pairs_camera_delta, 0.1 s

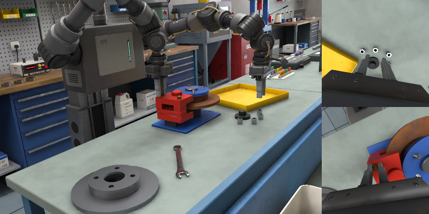R 1 -56 1295, 7 96 29, 73 -24 63, 16. L 408 -54 1300, 7 96 29, -53 28 -80, 34. Base. Camera 459, -7 -96 -29

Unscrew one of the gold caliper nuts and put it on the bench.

R: position x=+0 y=+0 z=+0 rotation rx=-1.4 ry=-15.4 rz=-4.4 grip=+10 | L: position x=+0 y=+0 z=+0 | base forward=+0 left=+0 turn_left=+0.0
